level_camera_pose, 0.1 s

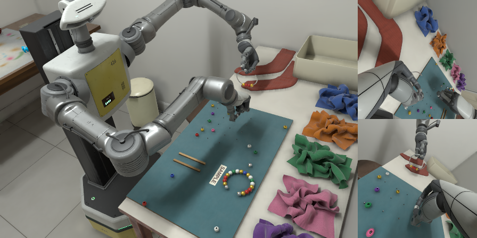R 146 721 827, 7 100 1, 67 -5 74, 0, tips 18 41 122, 19 64 123, 7 47 71, -10 44 63. L 212 647 1042, -44 17 -88, -59 -80 14, 1, tips 17 -39 134, 17 -63 135, 7 -49 68, -11 -47 60. Camera 786, -7 65 76, 99 11 0
R537680457507600501567495574000t500500500i500500500m500500500r500500500 L553662511456517412441420514001t500500500i500500500m500500500r500500500

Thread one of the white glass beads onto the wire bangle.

R541674467521598500571485569000t500506498i501492497m500501498r500501498 L553662511456517412441420514000t507485495i503517493
